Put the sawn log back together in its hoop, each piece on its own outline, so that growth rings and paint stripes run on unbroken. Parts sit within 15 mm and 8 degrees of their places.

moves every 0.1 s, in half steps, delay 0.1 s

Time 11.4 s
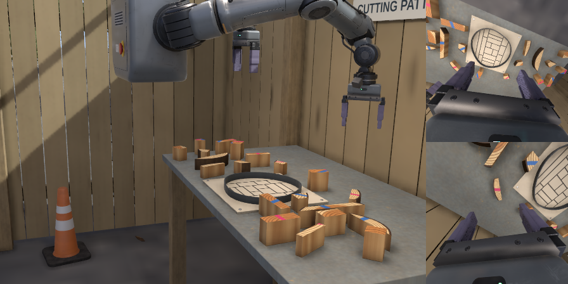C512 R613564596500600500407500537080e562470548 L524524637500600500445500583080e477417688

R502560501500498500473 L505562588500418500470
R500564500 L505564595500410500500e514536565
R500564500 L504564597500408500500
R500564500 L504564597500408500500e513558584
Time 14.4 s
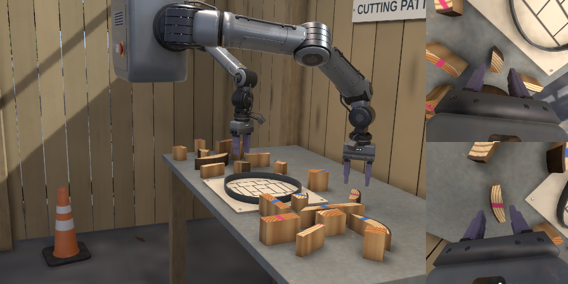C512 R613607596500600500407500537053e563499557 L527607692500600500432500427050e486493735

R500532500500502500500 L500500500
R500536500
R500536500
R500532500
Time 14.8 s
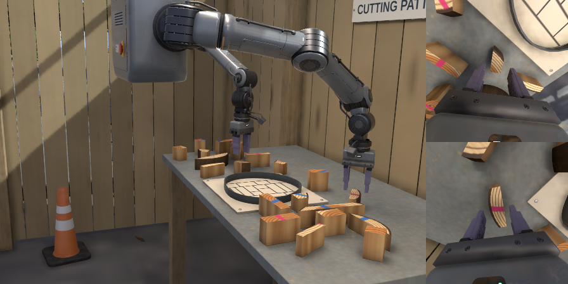C512 R613615596500600500407500537053e562505560 L527607692500600500432500427050e486493735

R500522500
R501512498
R503504499
hold
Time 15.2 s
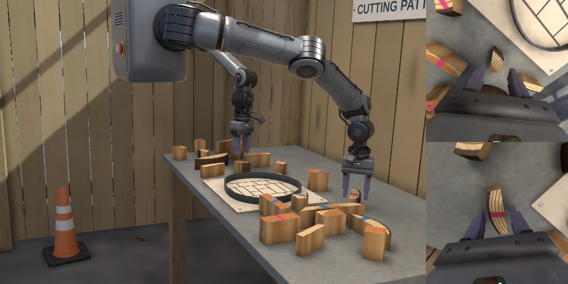C512 R614619596500600500407500538053e561508562 L527607692500600500432500427050e486493735

hold
hold
R500500500500500500473
hold
hold
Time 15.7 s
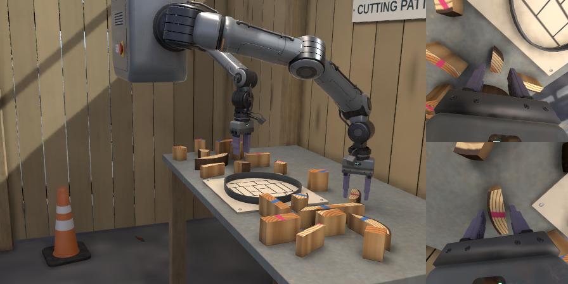C512 R614619596500600500407500537049e561508562 L527607692500600500432500427050e486493735

hold
hold
hold
hold
R499490502500500500492
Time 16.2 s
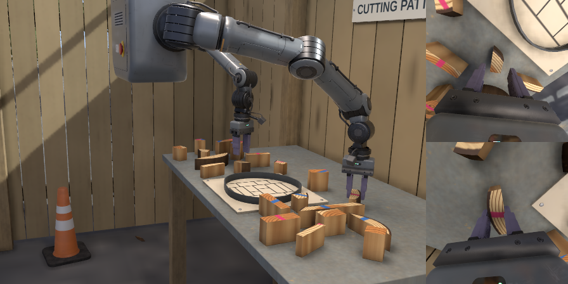C512 R614619596500600500407500537032e561508562 L527607692500600500432500427050e486493735

R495474504500498500500
R488442514500494500500
R478416526500488500500e512432472
R456410550500478500500e510428482
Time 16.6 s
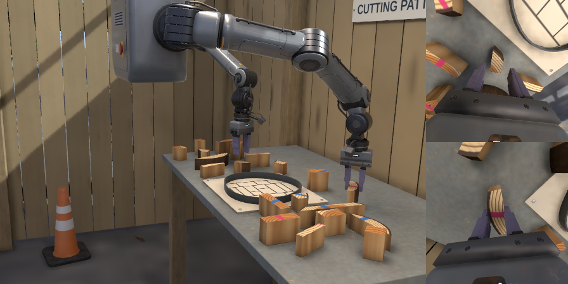C512 R611607599501600500406501533032e563498557 L527607692500600500432500427050e486493735

R434422571499470502500e503438502
R420450586499464502500e502458526
R412478593499460502500e498478545
R412496597500458500500e495490557
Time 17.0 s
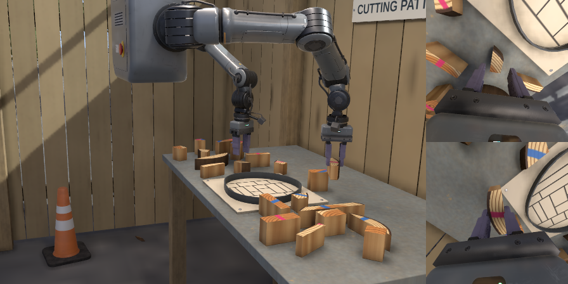C512 R594595617500600499400500507032e563488561 L527607692500600500432500427050e486493735

R411508594500458500500e492498565
R415518589500460500500
R422532585502464501500
R439544568502472501500
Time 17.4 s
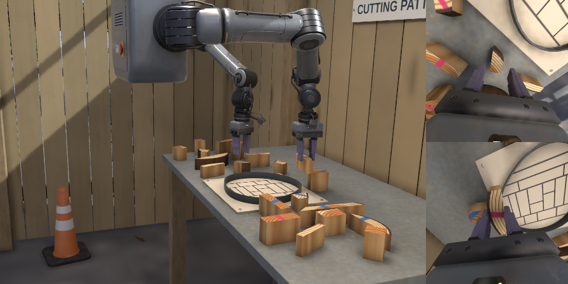C512 R575600637500600500403500476032e561490576 L527607692500600500432500427050e486493735

R457548546500480500500
R476538525500488500500
R492522509
R501510503
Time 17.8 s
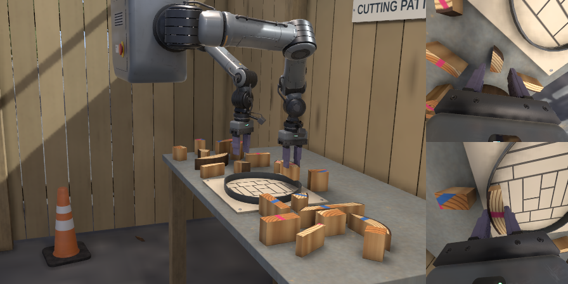C512 R569608644500600500406500466032e558495584 L527607692500600500432500427050e486493735

hold
R500500500
hold
hold
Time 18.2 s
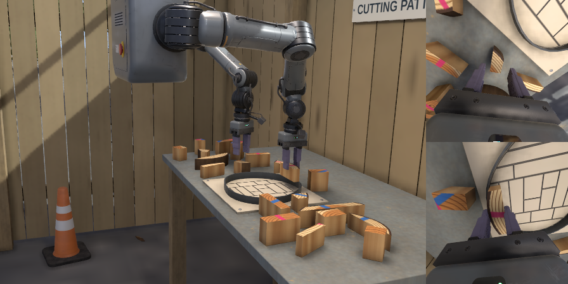C512 R569609644500600500406500467032e558497584 L527607692500600500432500427050e486493735

hold
R500506500 L500510500
R503514499501502498500 L500520500
R503522499 L500530500
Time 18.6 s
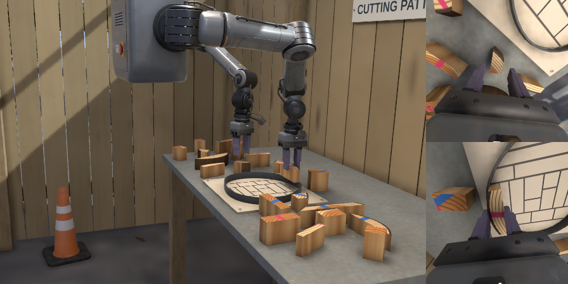C512 R569609644500600500406500467032e558497584 L527608692500600500432500427050e486494735

R501526498 L500536500
R500522500 L500536500
R502514501 L500532500
R503512502 L500522500
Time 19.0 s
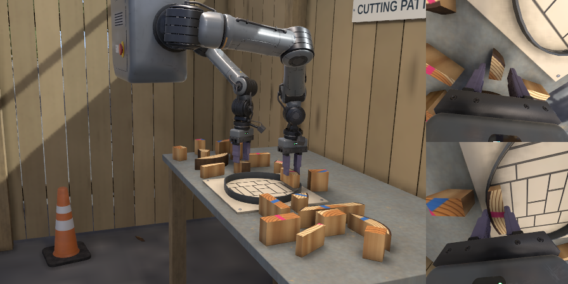C512 R570615644501600500405501467032e557501585 L527617692500600500432500427050e488500733

R502514501 L500514500
R502510501 L500506500
R502506501
R500502500
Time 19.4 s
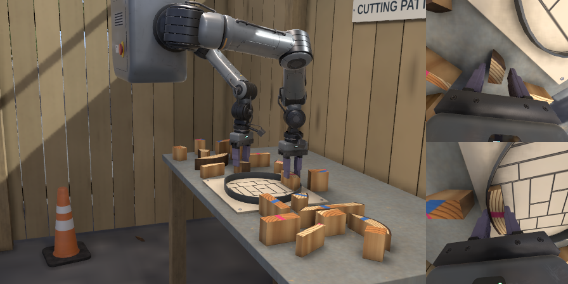C512 R570617644501600500405501467032e556503586 L527618692500600500432500427050e488501733

hold
hold
R498502499500500500523 L500500500500500500473
hold
hold
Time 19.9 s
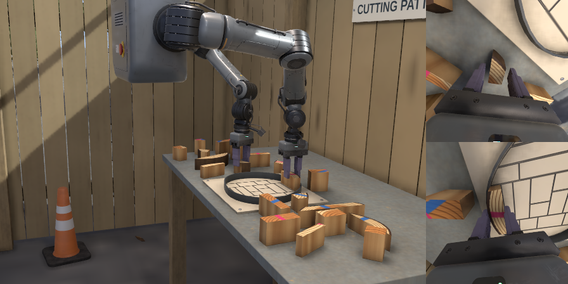C512 R570617644501600500405501467032e556503586 L527618692500600500432500427050e488501733

hold
hold
R502500501
hold
